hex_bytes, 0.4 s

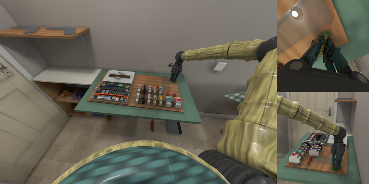R 356 581 750, 1 100 0, 84 0 54, 13. Base. Head -12 46. Camera 628, 0 72 69, 100 0 0

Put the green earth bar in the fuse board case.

8077E16ED800800800FF2800800800800800
